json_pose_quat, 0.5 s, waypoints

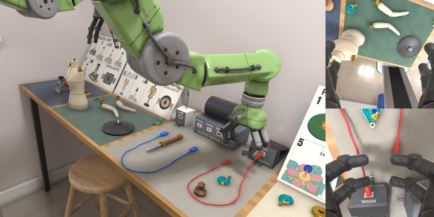R 451 -419 66, -2 1 -100, 34 94 0, 28, tips 18 -22 131, 18 22 130, -18 22 130, -18 -22 130. L 549 199 302, 0 0 -100, 0 -100 0, 126, tips 18 74 147, 18 -74 147, -18 -74 147, -18 74 147. Base. Camera -193 -499 434, 81 45 -38, 50 -86 6
{"right": {"position": [0.451, -0.419, 0.066], "rotation": [0.010, -0.172, -0.985, -0.003], "gripper": 0.028, "thumb": [0.018, -0.022, 0.131], "index": [0.018, 0.022, 0.130], "middle": [-0.018, 0.022, 0.130], "ring": [-0.018, -0.022, 0.130]}, "left": {"position": [0.549, 0.199, 0.302], "rotation": [0.001, 1.000, 0.000, 0.000], "gripper": 0.126, "thumb": [0.018, 0.074, 0.147], "index": [0.018, -0.074, 0.147], "middle": [-0.018, -0.074, 0.147], "ring": [-0.018, 0.074, 0.147]}, "base": [0.000, 0.000, 0.000]}

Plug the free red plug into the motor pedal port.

{"right": {"position": [0.438, -0.377, 0.045], "rotation": [0.001, -0.208, -0.978, -0.004], "thumb": [0.018, -0.022, 0.130], "index": [0.018, 0.022, 0.131]}, "left": {"position": [0.550, 0.199, 0.301]}}
